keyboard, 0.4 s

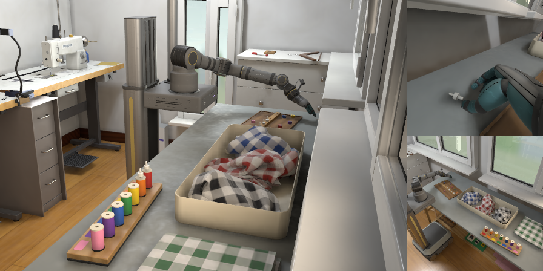R 539 541 1951, 65 76 6, 10 -1 -100, 19, tips 13 17 104, 13 60 105, 5 36 62. Base. Camera 580, 1 32 95, 100 -2 0

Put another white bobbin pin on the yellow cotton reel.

> d2 f2 x7 thumb -1 -3 1 index 0 5 1 middle 0 1 2
